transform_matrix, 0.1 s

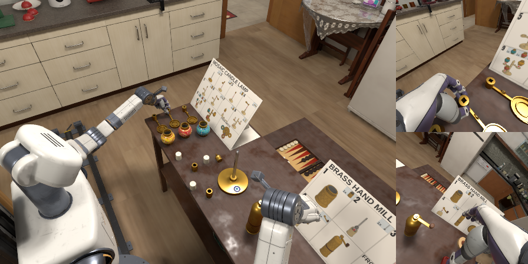R 600 -290 311, 0 0 -100, 100 0 0, 96, tips 15 -12 123, 21 106 124, 4 106 125, -13 107 122, -28 104 102. L 608 607 33, 36 -29 -89, -43 -89 12, 19, tips 15 -29 124, 24 -62 125, 6 -64 125, -10 -40 63, -21 -39 57. Base. Camera 194 -468 1044, 34 60 -72, 87 -49 0
right matrix: 0.000 1.000 -0.001 0.600 1.000 0.000 -0.001 -0.290 -0.001 -0.001 -1.000 0.311; gripper: 0.096; thumb: 0.015 -0.012 0.123; index: 0.021 0.106 0.124; middle: 0.004 0.106 0.125; ring: -0.013 0.107 0.122; little: -0.028 0.104 0.102
left matrix: 0.826 -0.433 0.360 0.608 -0.343 -0.894 -0.289 0.607 0.447 0.115 -0.887 0.033; gripper: 0.019; thumb: 0.015 -0.029 0.124; index: 0.024 -0.062 0.125; middle: 0.006 -0.064 0.125; ring: -0.010 -0.040 0.063; little: -0.021 -0.039 0.057
base: 0.000 0.000 0.000

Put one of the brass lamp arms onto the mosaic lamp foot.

right matrix: 0.000 1.000 0.000 0.600 1.000 0.000 0.000 -0.291 0.000 0.000 -1.000 0.311
left matrix: 0.819 -0.443 0.365 0.613 -0.348 -0.889 -0.297 0.590 0.456 0.116 -0.883 0.074; gripper: 0.004; thumb: 0.017 -0.051 0.117; index: 0.022 -0.052 0.122; middle: 0.006 -0.052 0.120; ring: -0.010 -0.040 0.061; little: -0.020 -0.039 0.055
